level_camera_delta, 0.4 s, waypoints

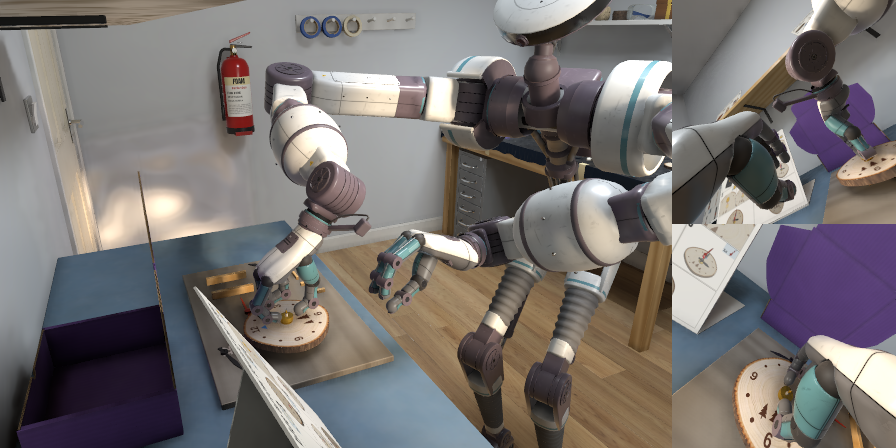R -103 499 807, -1 100 1, -89 0 -46, 14, tips 23 34 133, 26 80 135, 8 56 79. L 77 424 753, -65 58 -49, 47 82 34, 31, tips 21 -32 153, 30 -83 155, 6 -84 154. Base. Camera 551, -1 37 93, 100 2 0

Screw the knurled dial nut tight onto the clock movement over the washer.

R499500499499423498499t501501500i499502500m500498511 L500501500500500500501t500500500i500500500m500500501 B500500500
